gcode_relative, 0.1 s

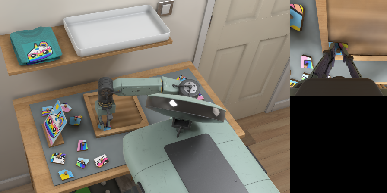R 619 88 49, 0 0 -100, -6 -100 0, 19. Base. Camera -504 512 1463, 62 -34 -71, -40 -91 9

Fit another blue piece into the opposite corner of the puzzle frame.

G91 G1 X-1.1 Y1.7 Z8.8 A0.0 B0.0 C-0.2 S19.4
